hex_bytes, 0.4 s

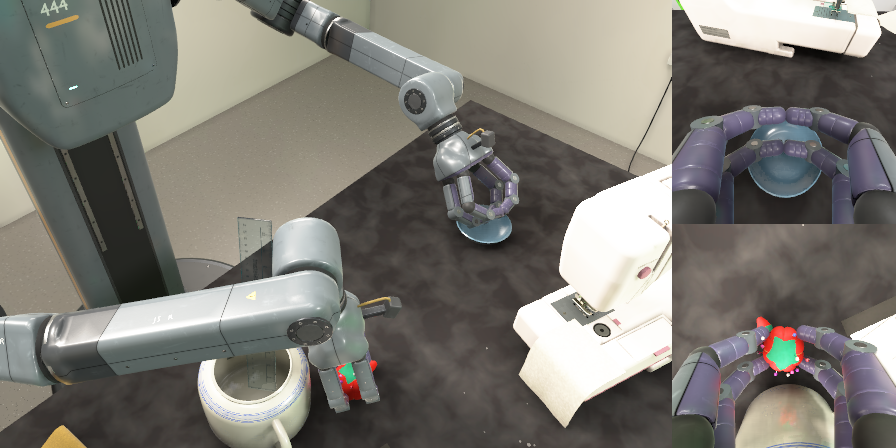R 25 766 452, 22 98 0, 15 -3 -99, 33, tips 22 -27 175, 22 25 175, -22 28 175, -22 -29 175. L 300 758 772, 51 61 -61, -76 -2 -65, 0, tips 22 9 155, 22 -7 155, -22 -8 156, -22 9 156. Camera 802, 0 71 71, 100 0 0

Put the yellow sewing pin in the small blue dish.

800800800800800800E1F8008008008008008008008008008008008007AD818803800800800FFF800800800800800800800800800800800800
